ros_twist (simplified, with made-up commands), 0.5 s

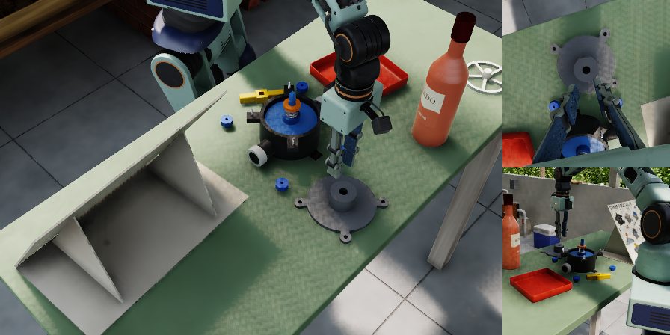R 477 -454 111, 1 -2 -100, -40 -91 1, 29. Camera 590 -1219 992, -23 60 -77, 93 36 0

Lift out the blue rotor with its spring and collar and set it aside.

twist: {linear: {x: -0.144, y: 0.127, z: 0.123}, angular: {x: 0.01, y: 0.00, z: 0.00}}
gripper: {position: 0.029}
